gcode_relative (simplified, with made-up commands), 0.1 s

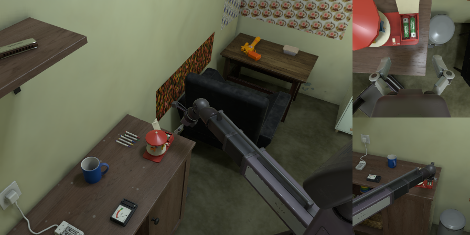R 776 224 107, 32 38 -87, 77 -64 0, 70. Camera -245 597 1163, 70 -24 -67, -29 -96 5

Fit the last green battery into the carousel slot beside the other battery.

M2
